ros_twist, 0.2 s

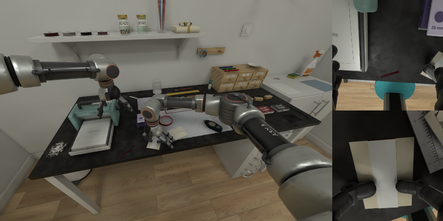R 570 -49 1, -1 -2 -100, -39 -92 2, 23, tips 0 -23 129, 23 102 129, 0 18 131, -23 101 131. L 666 129 179, 0 0 -100, 0 -100 0, 126, tips 0 76 145, 23 -74 147, 0 -74 147, -23 -74 147. Camera 134 -18 571, 77 -17 -62, -21 -98 0

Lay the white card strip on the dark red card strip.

right_twist: {linear: {x: 0.000, y: 0.000, z: 0.000}, angular: {x: 0.00, y: 0.00, z: 0.00}}
right_gripper: {position: 0.021}
right_thumb: {thumb_x: 0.000, thumb_y: 0.000, thumb_z: 0.000}
right_index: {index_x: 0.000, index_y: 0.000, index_z: 0.000}
right_middle: {middle_x: 0.000, middle_y: 0.000, middle_z: 0.000}
right_ring: {ring_x: 0.000, ring_y: 0.000, ring_z: 0.000}
left_twist: {linear: {x: 0.000, y: 0.000, z: 0.000}, angular: {x: 0.00, y: 0.00, z: 0.00}}
left_gripper: {position: 0.126}
left_thumb: {thumb_x: 0.000, thumb_y: 0.000, thumb_z: 0.000}
left_index: {index_x: 0.000, index_y: 0.000, index_z: 0.000}
left_middle: {middle_x: 0.000, middle_y: 0.000, middle_z: 0.000}
left_ring: {ring_x: 0.000, ring_y: 0.000, ring_z: 0.000}
